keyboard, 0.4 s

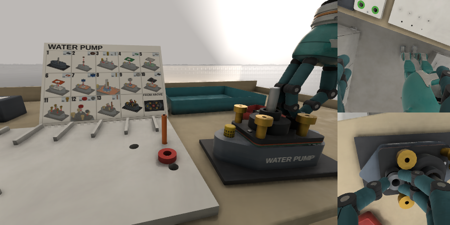R 258 85 272, -13 99 -1, -99 -13 -10, 10, tips 0 -13 143, 12 14 145, -12 13 146. L -355 -208 -18, 0 100 0, 88 0 48, 126, tips 0 75 145, 12 -74 147, -12 -74 147. Base. Head -29 18. Camera 189, 0 31 95, 100 0 0

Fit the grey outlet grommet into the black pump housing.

R> r3 z5 thumb 0 -11 3 index 0 10 3 middle 0 11 3
